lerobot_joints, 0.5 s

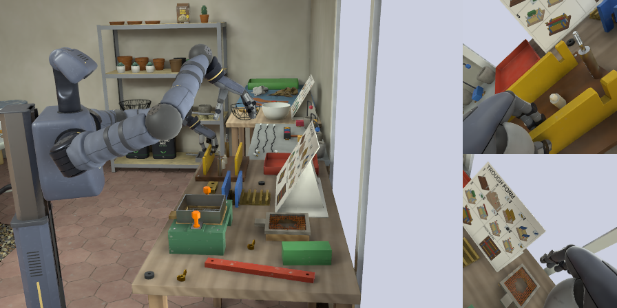R joints 114 35 -76 90 -101 96 -127, 571 -148 394, 0 0 -100, 100 0 0, 96, tips 15 -12 123, 21 106 124, 4 106 125, -13 107 122, -28 104 102. L joints 56 70 -52 79 89 -56 -20, 592 476 88, 4 2 -100, -93 37 -3, 7, tips 15 -36 125, 24 -58 125, 6 -58 125, -10 -43 56, -22 -41 51. Torso joints 674. Base. Camera 237 -1576 704, 21 93 -29, 97 -23 -2
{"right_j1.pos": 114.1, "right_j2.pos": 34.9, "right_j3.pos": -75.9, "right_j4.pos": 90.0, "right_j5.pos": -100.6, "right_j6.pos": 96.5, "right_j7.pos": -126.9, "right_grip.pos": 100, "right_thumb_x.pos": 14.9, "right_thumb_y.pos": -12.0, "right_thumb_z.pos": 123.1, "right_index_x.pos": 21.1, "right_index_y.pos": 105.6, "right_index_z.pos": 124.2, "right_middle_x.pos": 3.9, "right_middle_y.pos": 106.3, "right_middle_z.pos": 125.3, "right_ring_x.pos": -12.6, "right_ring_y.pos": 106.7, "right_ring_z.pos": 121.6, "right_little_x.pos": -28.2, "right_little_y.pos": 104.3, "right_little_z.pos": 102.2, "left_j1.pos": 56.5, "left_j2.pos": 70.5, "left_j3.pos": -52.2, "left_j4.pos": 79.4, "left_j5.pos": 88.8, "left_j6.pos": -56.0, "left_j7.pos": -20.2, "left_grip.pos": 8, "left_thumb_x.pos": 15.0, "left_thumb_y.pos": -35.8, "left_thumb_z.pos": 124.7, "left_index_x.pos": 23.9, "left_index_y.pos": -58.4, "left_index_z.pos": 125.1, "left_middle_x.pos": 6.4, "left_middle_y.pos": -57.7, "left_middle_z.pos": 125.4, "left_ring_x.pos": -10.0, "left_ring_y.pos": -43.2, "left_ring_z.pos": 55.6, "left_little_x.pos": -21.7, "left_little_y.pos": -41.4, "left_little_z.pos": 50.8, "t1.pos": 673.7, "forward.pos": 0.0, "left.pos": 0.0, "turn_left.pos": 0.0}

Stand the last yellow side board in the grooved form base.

{"right_j1.pos": 114.1, "right_j2.pos": 35.0, "right_j3.pos": -75.9, "right_j4.pos": 90.0, "right_j5.pos": -100.6, "right_j6.pos": 96.5, "right_j7.pos": -126.9, "right_grip.pos": 100, "right_thumb_x.pos": 14.9, "right_thumb_y.pos": -12.0, "right_thumb_z.pos": 123.1, "right_index_x.pos": 21.1, "right_index_y.pos": 105.6, "right_index_z.pos": 124.3, "right_middle_x.pos": 3.9, "right_middle_y.pos": 106.3, "right_middle_z.pos": 125.3, "right_ring_x.pos": -12.6, "right_ring_y.pos": 106.7, "right_ring_z.pos": 121.6, "right_little_x.pos": -28.2, "right_little_y.pos": 104.3, "right_little_z.pos": 102.2, "left_j1.pos": 56.0, "left_j2.pos": 69.7, "left_j3.pos": -51.9, "left_j4.pos": 77.2, "left_j5.pos": 91.0, "left_j6.pos": -56.4, "left_j7.pos": -22.5, "left_grip.pos": 0, "left_thumb_x.pos": 14.0, "left_thumb_y.pos": -46.8, "left_thumb_z.pos": 120.8, "left_index_x.pos": 22.9, "left_index_y.pos": -53.4, "left_index_z.pos": 123.1, "left_middle_x.pos": 6.4, "left_middle_y.pos": -52.6, "left_middle_z.pos": 123.4, "left_ring_x.pos": -10.1, "left_ring_y.pos": -43.5, "left_ring_z.pos": 55.3, "left_little_x.pos": -21.2, "left_little_y.pos": -41.4, "left_little_z.pos": 50.7, "t1.pos": 673.7, "forward.pos": 0.0, "left.pos": 0.0, "turn_left.pos": 0.0}
